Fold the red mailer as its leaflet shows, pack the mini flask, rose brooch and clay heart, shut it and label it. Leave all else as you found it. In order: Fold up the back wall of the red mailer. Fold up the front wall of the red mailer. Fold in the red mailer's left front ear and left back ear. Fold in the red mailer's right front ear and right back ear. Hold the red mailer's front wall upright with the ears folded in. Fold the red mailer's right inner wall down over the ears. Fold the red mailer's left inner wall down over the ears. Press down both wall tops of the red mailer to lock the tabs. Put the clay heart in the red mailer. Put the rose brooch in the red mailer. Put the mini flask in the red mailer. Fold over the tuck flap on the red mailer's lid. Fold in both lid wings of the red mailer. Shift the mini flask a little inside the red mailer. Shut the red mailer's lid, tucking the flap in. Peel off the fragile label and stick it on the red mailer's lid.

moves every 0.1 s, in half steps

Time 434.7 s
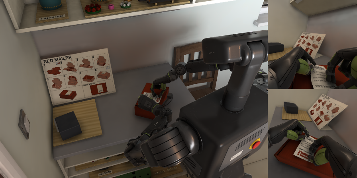C542 R526731494485595473408496539013t515532624i524562625m506559623r490540566l479539559e623660475 L506729489487550586588545487000t509459622i518451623m506457567r490458559l478459553e495708380

L490496498t507514503i497481503m500499507r500502507l500501505
Rm500509505 L495494497t506513502i497484502m500500506
Rm500510506 L498494499t504511502i498493501r500499503l500500502
Rm500511506 L498496499t503510501i500499500m500501501r500500502
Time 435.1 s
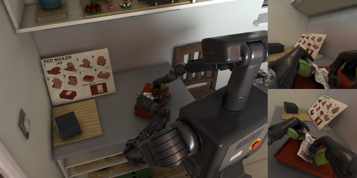C542 R526731494485595473408496539013t515532624i524562625m506558624r490540566l479539559e623660475 L504728489487550586588545488010t516470624i515433626m506456574r490460565l478460558e494708380

Rm500512506 L499496497i500502500m500501500
Rm500513506 L499496497t500507501l500500501
Rm500514506 L498496499
Rm500515506 Lt500504501
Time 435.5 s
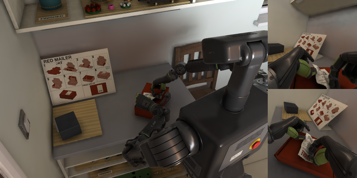C542 R526731494485595473408496539013t515532624i524562625m506559624r490540566l479539559e623660475 L504727489487550586588545487013t517474625i515435626m506457574r490460566l478460559e493707379

Lt499502501m500499500l501501501
Rm500516506 Lt499501501
Lt499496500
Rm500516506 Lt499495499
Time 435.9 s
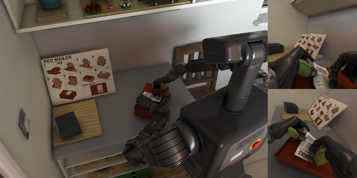C542 R526731494485595473408496539014t515532624i524562625m506560624r490540566l479539559e624660475 L504727489487550586588545487014t516474625i515435626m506456574r490460566l479461560e494707380

Rm500517507
hold
Rm501517507 Lt500499500
Rm501517506
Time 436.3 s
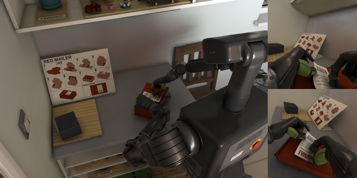C542 R526730494485595473408496539014t515532624i524562625m506560625r490540566l479539559e624660475 L504727489487550586588545487010t515471625i515435626m506456574r490460566l479461560e494707380

Rm501518506 L498500499
hold
hold
Rm500518506
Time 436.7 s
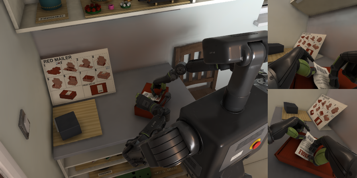C542 R526730494485595473408496539014t515532624i524562625m506561625r490540566l479539559e624660475 L504727489487550586588545487010t515471625i515435626m506456574r490460566l479461560e494707380

hold
L496498494
L491498485
L488500479
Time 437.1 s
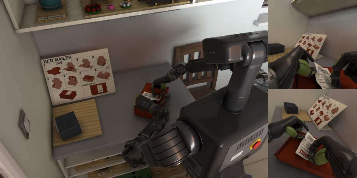C542 R526730494485595473408496539015t515532624i524562625m506562625r490540566l479539559e624660475 L503727488487550586588545487010t515471625i515435626m506456574r490460566l479461560e493708378

L488500479
L488498479
L488496479e483498485
L488498479
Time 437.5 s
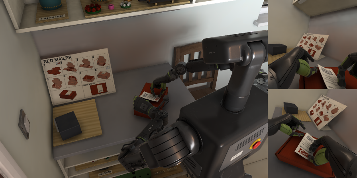C542 R526730494484595474408496539017t515532624i524562625m506566626r490540566l479539559e624660475 L500727483487550586588545487010t515471625i515435626m506456574r490460566l479461560e489708374

L490500480
Rm500512504 L492500483
L495498491
Rm500510504
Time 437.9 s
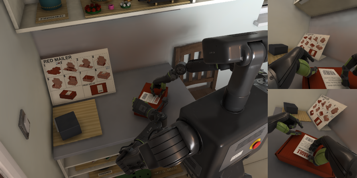C542 R526730494484595474408496539017t515532624i524562625m507566626r490540566l479539559e624660475 L499727480487550586588545487010t515471625i515435626m506456574r490460566l479461560e487708372

hold
Rm500509504
Rm500508504 Le509506495
Le525518485
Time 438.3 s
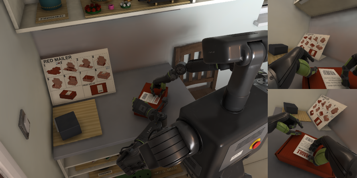C542 R526730494484595474408496539016t515532624i524562625m507565626r490540566l479539559e624660475 L499727480487550586588545487010t515471625i515435626m506456574r490460566l479461560e488709371

Rm500507504 Le540526476
L501500498e545528474
Rm500506504 Le546524477
Le549522479
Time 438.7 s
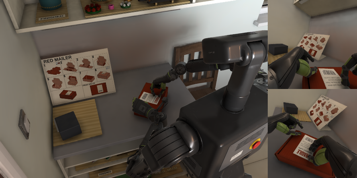C542 R526730494484595474408495539016t515532624i524562625m507565627r490540566l479539559e624660475 L499727480487550586588545487010t515471625i515435626m506456574r490460566l479461560e497714366

R503508488500498496500m499505503 L499476497
R500492485503498493500 L497448497
R495486478513500491500m500504502 L488436497498508508500
R487486472526500488500m500500499 L481444493497518516500
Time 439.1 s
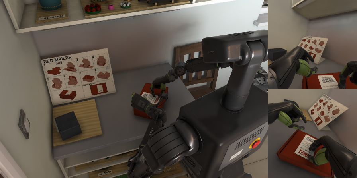C542 R525729492489598481408497539018t515532624i524562625m506569629r490540566l479539559e623656476 L498717480489550586586548482010t515471625i515435626m506456574r490460566l479461560e498715364

R482488467530500487500m500494497 L474460490499524522500
R482496467532500488500m500494496 L472476489497526525500
R490506480524500491500e478502501 L474486490497528525500
R494516493512500497500m500498499e485508500 L473488492497528525500
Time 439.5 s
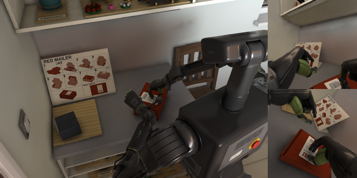C542 R522729487497600501407497538015t515532624i524562625m506563625r490540566l479539559e618652477 L492712478497551586570562466010t515471625i515435626m506456574r490460566l479461560e484711358

R499522497e487514499 L472488494495528526500
R501524498e492514498 L472488494495528524500
R503518499 L473488492497528525500
L471490491497528525500
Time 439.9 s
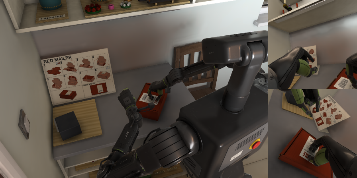C542 R522731487496600502407496537015t515532624i524562625m506562625r490540566l479539559e617654477 L486710477505554584547573451010t515471625i515435626m506456574r490460566l479461560e471703353

R503518499 L469490495495528524500
L470490497495528524500
Rt501501501 L471490496497528525500
L472488494497526525500
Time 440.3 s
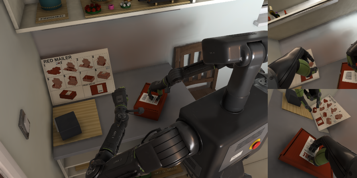C542 R522731487497600501407496537016t514531624i524562625m506562625r490540566l479539559e617654477 L480709476512557581521578441010t515471625i515435626m506456574r490460566l479461560e462695350

L472488494495526524500
Rt502502500 L472488494495528526500
L474490495495528526500
L476490495495526524500
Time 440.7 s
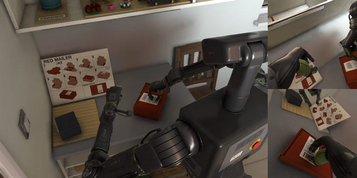C542 R522731487497600502407497537016t514531625i524562625m506562625r490540566l479539559e617654477 L474706474516563576493577437010t515471625i515435626m506456574r490460566l479461560e459693348

L484492497497518516500
L495496497499508506500
hold
Rt503503500
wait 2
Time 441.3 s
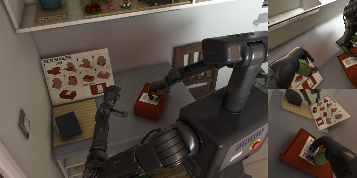C542 R522731487497600502407497537016t515531625i524562625m506562625r490540566l479539559e617654477 L472706474517564575486577437010t515471625i515435626m506456574r490460566l479461560e460693349

hold
L502500501
hold
hold
R497502503
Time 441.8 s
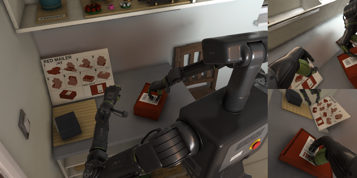C542 R522731487497600501407497537015t515531625i524562625m506562625r490540566l479539559e617654477 L473706474517564575486577437010t515471625i515435626m506456574r490460566l479461560e460693349

R487488505t503503499
R471484511
R466486513t499499500 L503496497
R480502506t498498500
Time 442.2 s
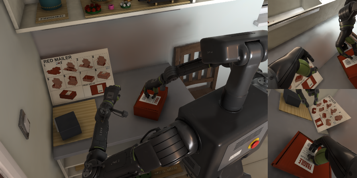C542 R516730490497600501407497537013t517534624i524562625m506562625r490540566l479539559e612653477 L472706475517564575486577437010t515471625i515435626m506456574r490460566l479461560e460693349

R496512500
R500500500
R495480502
R477478507
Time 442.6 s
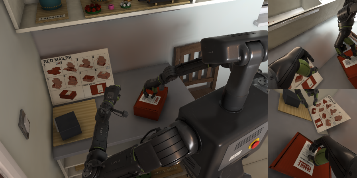C542 R514729491497600501407496538015t515532624i524562625m506562625r490540566l479539559e610653477 L473706474517564575486577437010t515471625i515435626m506456574r490460566l479461560e460693349

R461490513
R469506510
R488518503
R500522500e484510497
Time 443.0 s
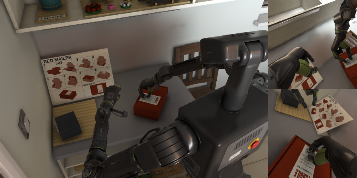C542 R508731493497600501407497538015t515532624i524562625m506562625r490540566l479539559e604654476 L472706474517564575486577437010t515471625i515435626m506456574r490460566l479461560e460693349

R504522500
hold
R503514497
R503512499t499499501
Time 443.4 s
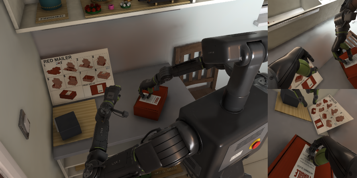C542 R508732493496600502407496538015t515532624i524562625m506562625r490540566l479539559e603654476 L473706474517564575486577437010t515471625i515435626m506456574r490460566l479461560e460693349

hold
R504508500t500492501i500507500m500507500 Lt500505500i500495500
R505490498t500477500i500519500m500519500 Lt500517500i500483500
R505466498t500460498i500526500m500525500 Lt500528500i500472500
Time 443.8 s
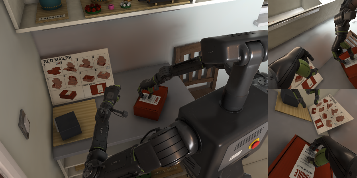C542 R509732493497600501407497538028t515526625i524569626m506569626r490540566l479539559e603654476 L472706474518564575486577437018t515476625i515430626m506456574r490460566l479461560e460693349

R505444498t500466498i500525500m500524500 Lt500525500i500476500
R511436496t500485499m500516500 Lt500515499i500486499
R536440499502502505500t500500501
R564448505504504511500e579474506
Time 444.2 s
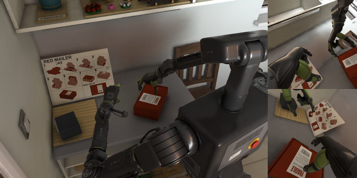C542 R513718493494600503408493539082t515497624i524594626m506594626r490540566l479539559e610648478 L472706474518564575486577437054t515500624i515406625m506456574r490460566l479461560e460693349

R584456510506504511500e592480501
R588460510506504511500t500502500e603490492
R591460509505504513500e604492484
R589460508505504513500e606488476
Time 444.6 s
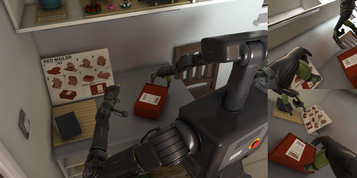C542 R533709496484598508411483541079t515500625i524594626m506594626r490540566l479539559e633644476 L473706475517564575486577437054t515500624i515406625m506456574r490460566l479461560e460693349

R588460510507506514500e603490468
R588462510507506514500
R589460508505504513500
R586462509506504511500
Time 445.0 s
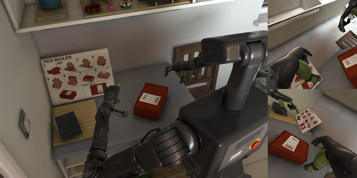C542 R552700498474596514415471543079t515500624i524594626m506594626r490540566l479539559e655643467 L473706474517564575486577437054t515500624i515406625m506456574r490460566l479461560e460693349

R572468507504504511500
R556474504503502508500
R530486501503502503500
hold
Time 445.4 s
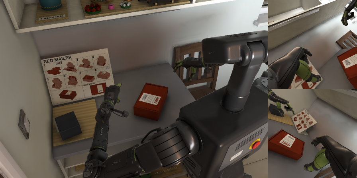C542 R562696500470594517417465544079t515500624i524594626m506594626r490540566l479539559e668642458 L473706474517564575486577437054t515500624i515406625m506456574r490460566l479461560e460693349

hold
L499498497
hold
hold
R502496496 L500496496
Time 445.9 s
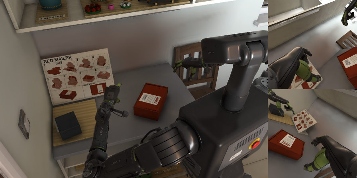C542 R562696500470594517417466545079t515500624i524594626m506594626r490540566l479539559e667642458 L473706474517564575486577437054t515500624i515406625m506456574r490460566l479461560e460693349

L500496496
hold
hold
hold
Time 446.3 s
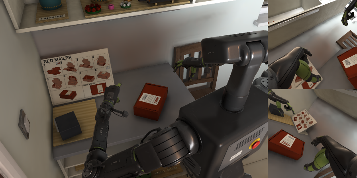C542 R562696500470594517417466545079t515500624i524594626m506594626r490540566l479539559e668642458 L473706474517564575486577437054t515500624i515406625m506456574r490460566l479461560e459693349

hold
hold
hold
hold
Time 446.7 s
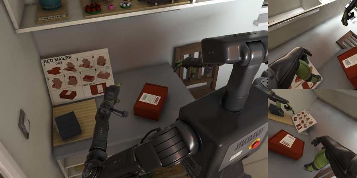C542 R562696500470594517417466545079t515500624i524594626m506594626r490540566l479539559e668642458 L473706474517564575486577437054t515500624i515406625m506456574r490460566l479461560e459693349

done
